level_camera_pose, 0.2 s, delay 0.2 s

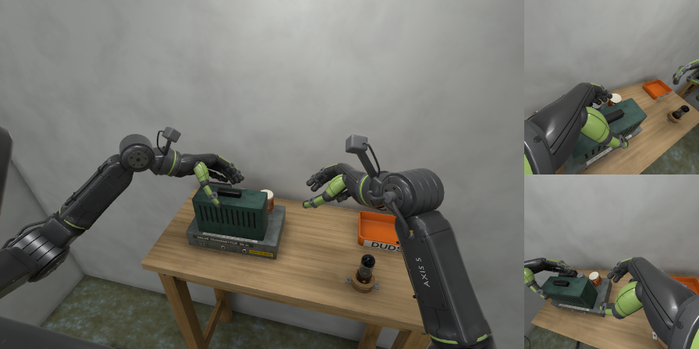R 94 386 470, -71 66 23, 31 0 95, 50, tips 15 15 124, 24 79 126, 6 79 125, -10 40 66, -21 39 60. L -96 427 547, 63 72 -29, -42 0 -91, 88, tips 15 5 124, 21 -98 125, 4 -98 125, -12 -99 122, -28 -98 106. Base. Camera 1443, -2 58 82, 100 3 0
R523596368429566523531500595050t500500500i500500500m500500500r500500500l500500500 L476607387563572471458500409088t500500500i500500500m500500500r500500500l500500500 B500500500

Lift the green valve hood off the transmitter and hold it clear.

R523596367 L476615387564572471458501409088l500499500
